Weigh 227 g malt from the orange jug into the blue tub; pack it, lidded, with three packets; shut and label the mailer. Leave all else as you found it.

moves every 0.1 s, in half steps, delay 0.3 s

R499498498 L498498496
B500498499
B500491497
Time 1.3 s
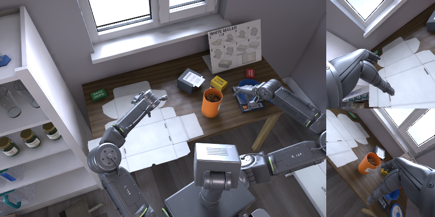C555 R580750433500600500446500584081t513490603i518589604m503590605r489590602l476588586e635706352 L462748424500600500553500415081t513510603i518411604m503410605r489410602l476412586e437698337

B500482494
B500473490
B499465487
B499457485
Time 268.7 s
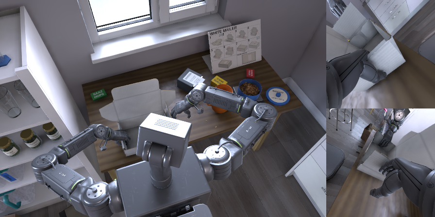C555 R506777428512599500401512494055t513505605i518573606m503573606r489574602l477576591e587725395 L429809408502600501405502470011t513470603i518447605m503446605r489446602l476446592e370737345

R443556487501484497500m500502500
R464574490498492510500m500504501
R487586495497496521500
R504590498494500529500i500502500m500500501
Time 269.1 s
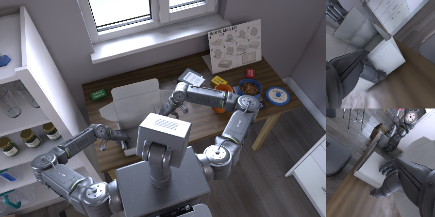C555 R492778425523597504405524480054t513505605i518573606m503571604r489574602l477576591e572727405 L429809408502600501405502470011t513470603i518447605m503446605r489446602l476446592e370737345

R517582503493500532500i500502500
R522570505494500529500m500501500
R518546505496500520500e521520479
R512524503e511506490
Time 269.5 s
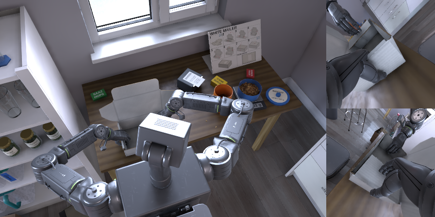C555 R487791424514599503404514476055t513505605i518573606m503573605r489574602l477576591e571734404 L429809408502600501404502470011t513470603i518447605m503446605r489446602l476446592e370737345

hold
Ri500499500 Lt501488495r500501500
hold
hold
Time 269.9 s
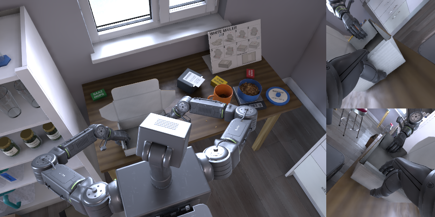C555 R489800425500600499403500476056t513505605i518574605m503574605r489574602l477576591e575739400 L429809408502600501405502470011t513470603i518447605m503446605r489446602l476446592e370737345

R490504498500498500500t500505500i500501500r500495500l500495500
R480508496
R478514495500498496500l500495500
R482516495503498492500t500504500r500502500l500496500
R492520497504498489500t500504500l500495500
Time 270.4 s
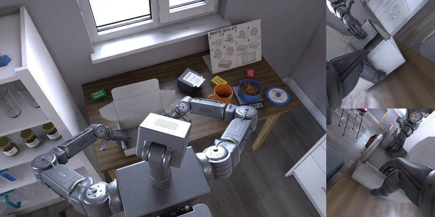C555 R489801425500600499403500476055t513506605i518574605m503574605r489573602l477574592e575739400 L429809408502600501404502470011t513470603i518447605m503446605r489445603l476446592e370737345

R497522497504500489500t500506500i500497500m500498500r500499500l500501500
R502524499503500488500t500510499i500495500r500498500
R503524501503500488500t501511499i500494500m500497500
R504522500502500490500t501511499m500497500r500498500
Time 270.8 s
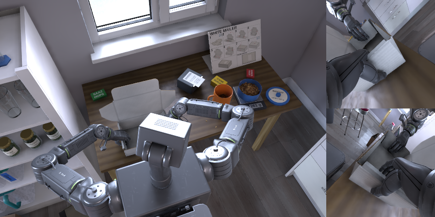C555 R487803424503600501403503474053t513509605i518575605m503574605r489572602l477567592e571740402 L429809408502600501404502470011t513470603i518447605m503446605r489445603l476446592e370737345

R504522500501500493500t501511499i500496500
R506520499t500507499i500499500m500499500
R507518501500500496500t500503500i500501500m500501500
R507518501r500499500
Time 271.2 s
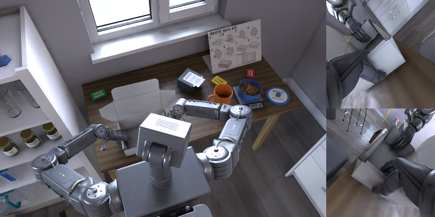C555 R488806424510600503404510474044t513513604i518570605m503571605r489569602l477570592e570740403 L429809408502600501405502470011t513470603i517447605m503446605r489446602l476446592e371737345

R507516501
R509516500
R510516502499500503500
R509512500497500508500
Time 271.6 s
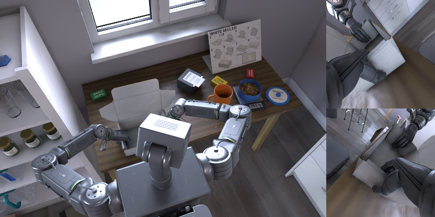C555 R488806425512599503404512474043t513515604i518570605m503571605r490569602l477570592e569740403 L429809408502600501405502470011t513470603i517447605m503446605r489445603l476446592e371737345

R509508500496500515500
R509504500494500520500 Lm501504499
R510502502495500522500t500505500i500496500m500496500l500496500
R510498502494500520500
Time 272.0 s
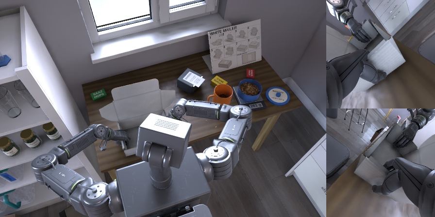C555 R490808425511599502404511474042t513516604i518570605m503571605r490568602l477570592e570741402 L429809408502600501405502470011t513470603i517447605m503446605r489445603l476446592e370737345

R510498502495502518500i500495500m500496500l500496500
R508496503495502518500t500504499i500495500m500495500l500497500
R505496502496500515500t500505499i500494500m500495500r500499500l500497500
Rt500506498i500493499m500495499r500498500l500497500
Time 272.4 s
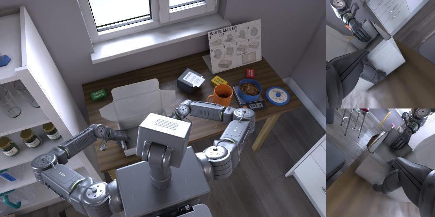C555 R491808425499600499404498474036t513520604i518569605m503569605r489569602l477567592e574742399 L429809408502600501405502470011t513470603i518447605m504446605r489445603l476446592e370737345

Rt500507499i500493499m500495499l500497500
Rt500507499i500493499m500495499r500498500l500497500
Rt500507498i500493499m500495499r500498500
Rt501509498i499493499m500495500r500498500l500497500 L499500498500500500500
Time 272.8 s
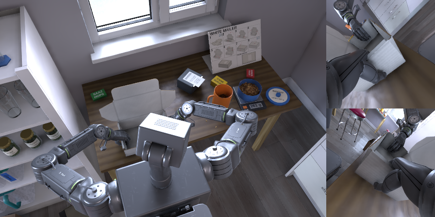C555 R491808425490599496404489474027t513526603i518565605m503565605r489567602l477564592e576743397 L429809408502600501405502470011t513470603i518447605m504446605r489445603l476446592e370737345

Rt501510497i499493499m500495500r500498500l500497500
Rt501511497i500493499r500497499
Rt501513496i500493499m500496499l500497500 Li500506498r501503499
Rt501515495i500493499m500496499r500497500
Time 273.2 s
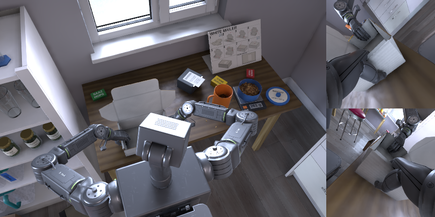C555 R492808426489599496404489474019t513529603i518560605m503561605r490565602l477560592e576743397 L429809408502600501405502470011t513470603i518447605m504446605r489445603l476446592e370737345

Rt501516494i500492498m500495499r500498500l500499500 Lt502483493i500508497m500504498
R497500499501500502500t502517493i500491498m500494499r500498500l500499500 L500510496496500502500t504475487i499513495m500506497r500503499l501501500
R497500499502500504500t502519492i499490497r500498500 L500514496495502504500t504474487m500506497
Rt502520491i499490497m500494498r500498500 L500514496t504474486i499513495m500506497
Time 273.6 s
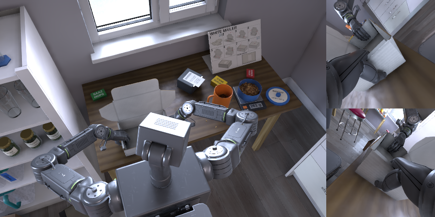C555 R492808426490599496404489474015t513530603i518557605m503558605r490562602l477558592e576743397 L429809408502600502404502470010t513470603i518448605m504447605r490447602l476446592e370737344

Rt502521491i499490497r500498500l500498500 Ll500501500
R497500499t502522490i500489497r500497500 Lm500505498
Rt502523489m501494498
Rt503524488i500489496r500497500 Ll501501500
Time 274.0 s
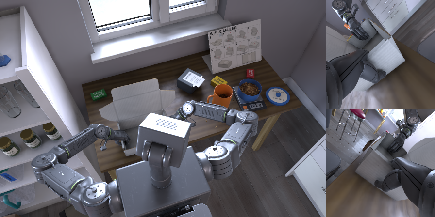C555 R492807426488599497404488474014t513530603i517556605m503557605r490559602l477558592e576744397 L429809408500600501404500471006t513468602i517450604m504449604r489449601l477447592e371737345

Rt503525488i500489497r500497499l500498500
R494500496501500497500t502519492i500493498m500497499r500498500
R489502496502500490500t501515494i499495499m500498499
R487502495503500483500t500510496i499498499m500499500
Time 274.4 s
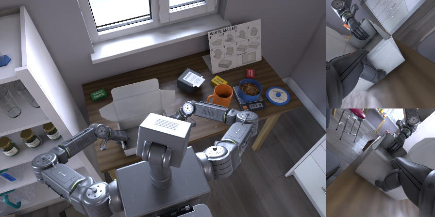C555 R492808426488599497404488474011t513531603i518555605m504556605r490557602l477557592e576744397 L429809408499600501404500471005t513468602i517450604m503449604r489449601l476448592e371737345

R485504496505500478500t500507498i499500500m500501500
R487506495508500474500t500506498i500501500l500499500
R488504497507500472500t500506499i500502501m500500499
R489504496506500475500t500506498i500499500m500499500l500499500
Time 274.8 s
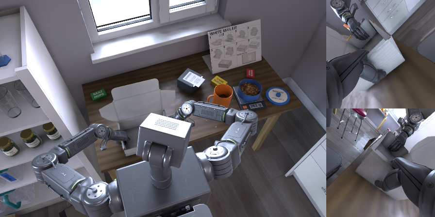C555 R491808426493600498404493474012t513530603i517554605m504555605r490555602l477555592e575743398 L429809408499600501404500471005t513468602i517450604m503450604r489449601l477448592e371737345

Rt501510497i500497499
R495502498503500492500
hold
Rr500499500
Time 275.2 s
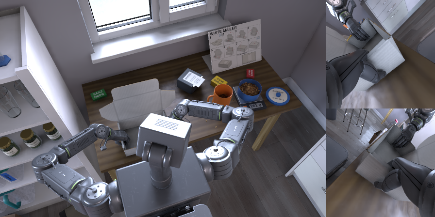C555 R491808425508600502404509474016t513527604i517555605m504556604r490555602l477554592e571741401 L429809408499600501404500471005t513468602i517450604m503450604r489449601l477448592e371737345

Rt500511497
Rt501514495i500497499m500498499
R497502497t502523491i500492498m500496498r500498499
Rt503527487i500489496m500494497r500497499
hold
R494502496498500501500t503526488m500495499l500498500
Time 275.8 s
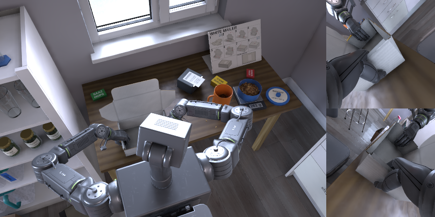C555 R491808426511599503404512474015t513528604i517554604m504555605r490555602l477554592e571741402 L429809408499600501404500471005t513468602i517450604m503450604r489449601l477448592e371737345

R496500495496500506500t502525488r500498500 Lt503477489i500513495r500502499l501501500
R497498497496500515500i500494498
R499498498494500520500l500501500
R502496499495500522500r500498500
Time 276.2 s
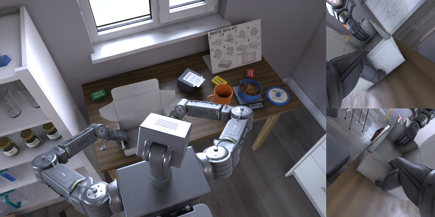C555 R491808426512599503404512474007t514531603i518550603m504551603r490552601l477554592e571741402 L429809408499600501404500471005t513468602i517451604m503450604r490449601l477448592e371737345

R502496499494500520500i499494498
R503496501496500520500t503522489i499493498r500497499
Rm500497498r501496499l500499500
Rt503524489i500489497m500494498l500498499
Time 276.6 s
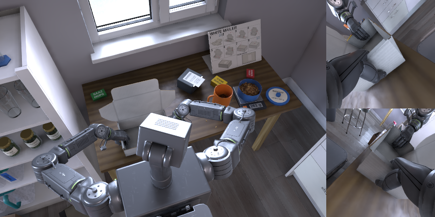C555 R492808426502600500404502474005t513533602i518550603m503551604r489551601l477553592e574742400 L429809408500600501404500471005t513469603i518451604m503450603r489450601l477449591e371737345

Rt503524488
Rl500498500
Ri499490496r500495498l500499500
hold
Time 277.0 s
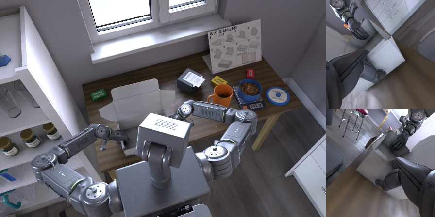C555 R492808426495600499404495473005t513533602i517550604m503551604r490551602l477553592e575743398 L429809408499600501404500471004t513468602i518452604m503451603r489450601l477449591e371737345

R499500498t502520491i499492497m500496498r500496498
R500502500t501517493i500494498m500497499
R500506500501500497500t501515494i500496498r500497499
R502510499502500490500t501513495m501498499
R502514499501502488500t501512495i500497499
R502518499501502493500t500511496l501500500
R502518499t500510496i500497499m500498499
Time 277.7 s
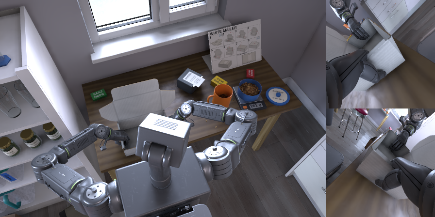C555 R492808426495600499404495473005t513533603i517550604m503551604r490551602l477552592e575743398 L429809408499600501404500471004t513468602i518452604m503451603r489450601l477449591e371736345

R502518499t500509497
Rt501510497m500499500r500499500
Rt501509497
hold
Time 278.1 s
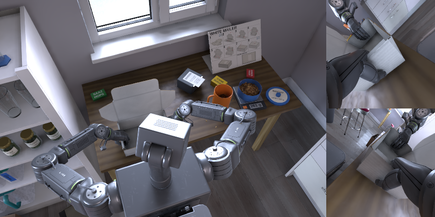C555 R492808426499600501404499474005t513533603i518551604m504551604r489551602l477552592e574743399 L429809408499600501404500471004t513468602i518452604m503451603r489450601l477449591e371737345

hold
Rt501513495i500496498m500498499r500498499
R502516499496500502500t502521490i499491497m500495499r501496499
R502520499497500499500t503525487i499489496m500494498l500499500
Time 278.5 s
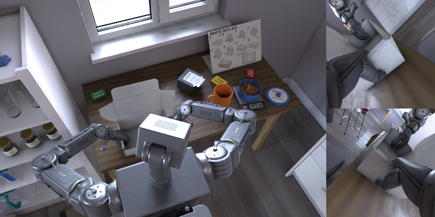C555 R492809426499600501404499474005t513533603i518551604m504552604r489551602l477552592e574743399 L429809408499600501404500471004t513468602i518452604m503451603r489450601l477449591e371737346

R502524499
R502526499
R502528499l500499500
hold
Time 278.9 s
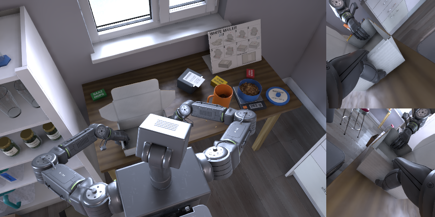C555 R492809426498600501404499473004t513534603i517550604m504551604r490551602l477552592e574743399 L429809408499600501404500471004t513468602i518452604m503451603r489450601l477449591e371737346

R502526499497502497500
hold
hold
hold
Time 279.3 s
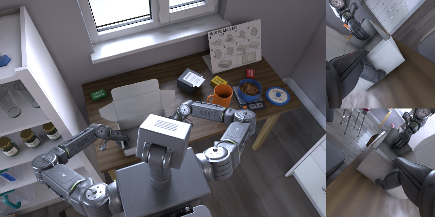C555 R492809426499600501404499473004t513534603i517550604m504550604r490551602l476551592e574743399 L429809408499600501404500471004t513468602i518452604m503451603r489450601l477449591e371737346

Rt502519491i500492497m500496498r500497499
R502528499t501507497i500497499m500499499r500499500
Rt500499500i500501500m500501500r500501500l500501500
Rt500499500i500502500m500502500r500502500l500502500
Rt500499500i500502500r500503500l500503500
Rt500499499i500503500m500503500r500503500l501503500
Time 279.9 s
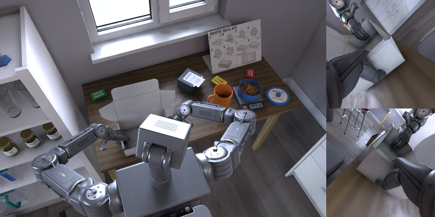C555 R492809426499600502404499474005t513533603i517550604m504550604r490551602l476551592e574743399 L429809408499600501404500471004t513468602i518452604m503451603r489450601l477449591e371737346

Rr500503500l501503500
Ri500501500m500501500
Rt500499500i500498500
R506526499
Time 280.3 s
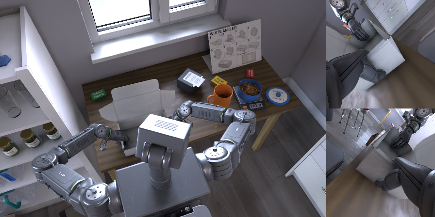C555 R491809426499600502403499474010t513529603i517552604m504553604r490554602l475554592e574743399 L429809408499600501404500471004t513468602i518452604m503451603r489450601l477449591e371737346

R506530499e491504504
Rt500501500
hold
R506530499
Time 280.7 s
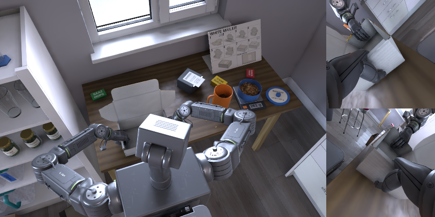C555 R491810426498600502403499474012t513528603i517551604m504554604r490555602l475556592e574743399 L429809408499600501404500471004t513468602i518452604m503451603r489450601l477449591e371737346

hold
hold
R505518497
R503508497
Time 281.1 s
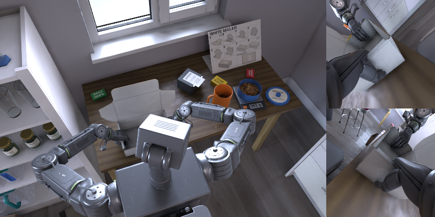C555 R491810426498600503403499474011t513529603i517551604m504554604r490555602l475556592e574742399 L429809408499600501404500471004t513468602i518452604m503451603r489450601l477449591e371737346

R503508497t500501500
hold
hold
hold
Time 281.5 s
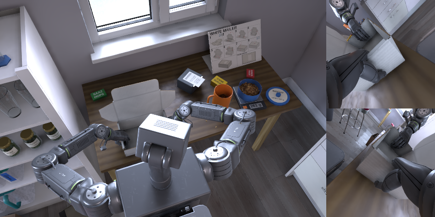C555 R491809426499600502403499474011t513529603i517551604m504554604r490555602l475556592e574742399 L429809408499600501404500471004t513468602i518452604m503451603r489450601l477449591e371737346

R501508497t499495502i501500502m500498502r500495500l501495500 L500508496t502484493i499509496m500502499r500500501
R499508498 L498502496497498499500t502489496i499506498m500501500r500499501
Rt500496501i500499501m500497501r500495500l501495500 L501500497495498504500t501492497i499504498m500500501
Ri500495500m500495500r500495500l501495500 L502498499493498510500t501494499i499504499m500500501
Ri500494500m500495500r500495500l501495500 L504500498492500515500t501496499i499503499
Ri500495500m500495500r500495500 L504500498492500517500t501495499i499505499m500502499
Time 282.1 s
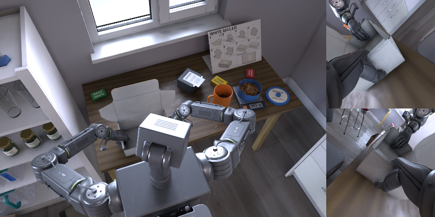C555 R491809426499600501403499474015t512525605i518552605m504553605r490552602l476552592e574742399 L429809408499600501404500471005t514468603i518451604m503450604r489450602l477449591e371736345

Ri500494500m500495500r500501500l501501500 L504500498495500513500t501496499i500505499
R504506498i500499500m500494500 Lt501496499
Rt500508498i500495498m500498499r500498499l501499500 Lt501497499i500504499m500501500
Rt501518494i499490495m500496497r500497499 Lt501498499i500503499
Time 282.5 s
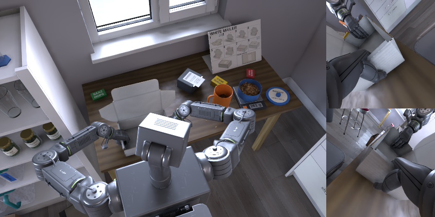C555 R491809426499600501403499474011t513524605i518547606m504547606r490547603l476547592e574742399 L429809408492600497405492471006t513469603i517450605m503450605r489449602l477449591e372734348

Rt503527489i499485492m500493495r500496498l501498499 Lt500498500l499499500
Rt503528487i498483490m500492495r500497499l501498499 Lt500499500m500501500
Ri500482491m501491495 L499500498t501492498i500506498m500502499
Rt504527487l501499500 Lt502481492i499511496m500505498r500502500l500501500
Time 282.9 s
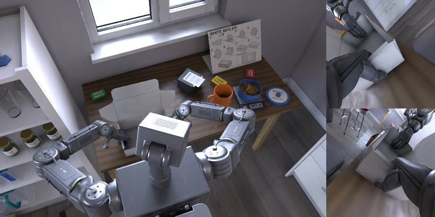C555 R491810426499600500403499474006t513527604i518545606m504546606r490547602l477547592e574742399 L429809408489599496405488471007t513469603i518450605m503450605r489449602l477449591e372734349

Rr501496499 Lt504474487i499516493m501508497r500503499
L499500498
L497500499501500497500i499517492m501508496r501503499l501501500
L495498498502500490500
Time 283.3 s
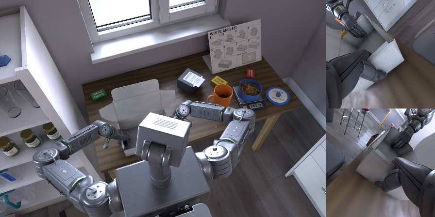C555 R491810426499600501403500474004t513529603i517545605m504546605r489547602l476547592e574742400 L429809408489599496405488471005t513468603i518451605m503450604r489449602l476449591e372734349

L493498494506500484500m500508496
L490496493506500480500i497517493l500501500
L489498494508498479500
Rm499491496r500495498l500498499 L487496495506498480500
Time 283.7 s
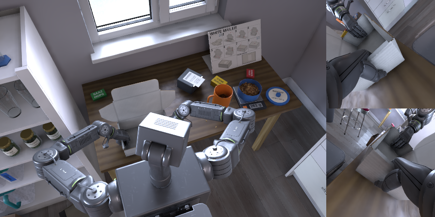C555 R491810426499600501404500474004t513529603i517545605m505546605r490546602l477547592e574742399 L429809408491600497405490471004t514467603i519451605m504450604r490450602l477450591e372734348

L488496497506498484500
hold
hold
hold
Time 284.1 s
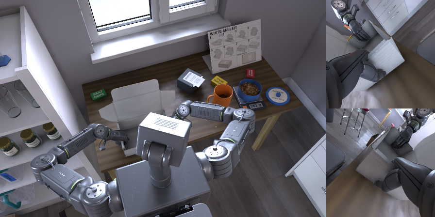C555 R490810426499600501404499474004t513529603i517545606m504546605r490547602l476547592e574742400 L428808407502600500404502471004t513467603i514451605m504450604r490450602l476450592e370737344

Li503518492m500509496r500503499
hold
Rt503523490i499483493m501491496r501494497 Lt503478489i503516493m500508496r500502499
R504506500t502520493i500486494m501492497 L495500498t502481492i504514494m500507497r500502500
R502506499t502517494i499487495m501493497r501495498 L497504499499496498500t502484493i504513494m500506497r500501500
Rt501515495i497489495m501494497r501496498 L499508498499496503500t502486494i502512495m501505497e502492510
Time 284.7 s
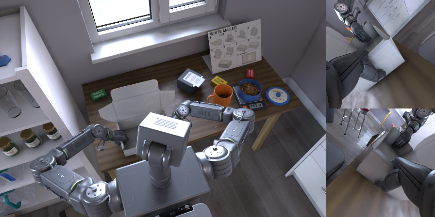C555 R490810425499600500404500473004t513529603i517545606m503546606r489547602l476547592e573742400 L428808407504600501404504472004t513467603i513451605m503451605r490450602l476450592e370738343

Rt501515495i497490496l501499500 L499512498497496508500t501487495i499509497e504490514
Rt501514495i498489495m500495498 L499514498496498506500t501488495i498508497m501504498
Rt501513495m500496498r500497499 L498518496t500488496
Rt501513496i499490496l500499500 Lt500489496l501500500
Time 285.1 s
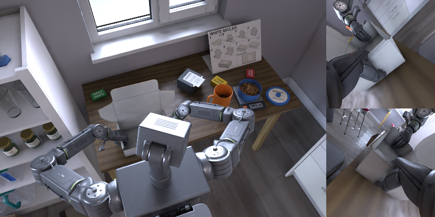C555 R490810425499600501404500474004t513528604i518545606m503546606r490546602l476547591e573742400 L428809407502600501404502471004t513468603i519452605m503451604r490450602l477450592e370737344

Rt501512496
Lt501489496i500507497m500502499r500502499
Li500507498m500502500
Rl501498499
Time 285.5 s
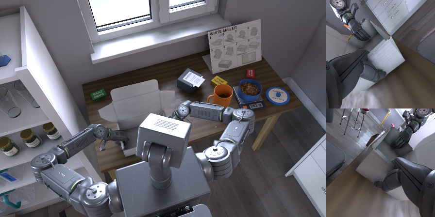C555 R490810425499600501403499474005t513528604i518545606m503546606r489546602l476547592e573743400 L428809407500600501404500471005t513468603i518451605m504451604r490450602l477450592e370736345

Lr500501500
Ri498491496 L498514496
L497508497499500494500
L497500497500500491500
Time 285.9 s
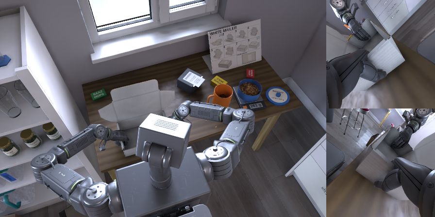C555 R490810425499600501403499474005t513528604i518545606m503546606r489546602l476547592e573743400 L428809408500600501404500471005t513468603i518451605m504450605r490450602l477450592e370736345

L497504497498498496500
Rm501497499l500499500 L497510497497498503500
L497514497
L497516497
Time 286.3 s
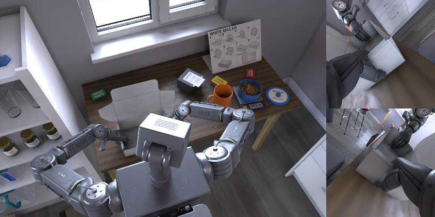C555 R490810425499600500403499474005t513528604i517545606m503546606r489546602l476546592e573743400 L428809407502600501404502471005t513468603i518451605m504450605r490450602l477450592e370736344

L497516497
hold
hold
Lt501483493i499511496m500505498r500503499l500501500
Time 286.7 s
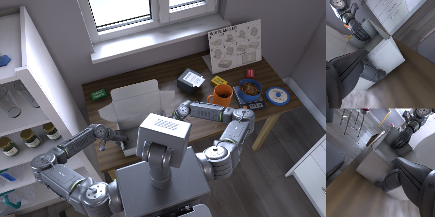C555 R490810425499600501403499474005t513528604i517545606m504546606r489547602l476547592e573743400 L428809408500600501404500471005t513468603i518451605m504450605r490450602l477450592e370736345

L494516496498500496500t503475488i499515493m500507497r500504499
L496520495t503474487
L496524495496498500500i498516493m500507497l500502499
L496526495496498502500r501504498
L496528495
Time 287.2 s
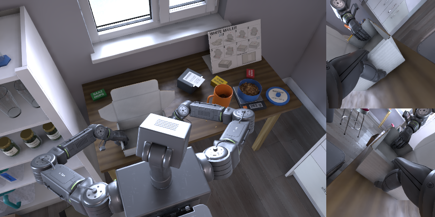C555 R490810425499600500403499474005t513528604i517545606m504546606r489547602l476547592e573743400 L428809408501600501404501471004t514468603i519452605m504451605r489451602l477450592e370736345

hold
Rt501511497r501496498l502498499 L494528496
hold
hold
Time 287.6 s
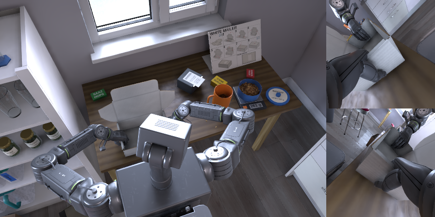C555 R490810425499600501403499474005t512528604i517545606m504546606r489547602l476547592e573743400 L428809407500600501404500471004t513468603i515452605m504451604r490451602l476451591e370736345

Rl501499500 L498502501500500500500
hold
hold
hold
L502500499500500500500
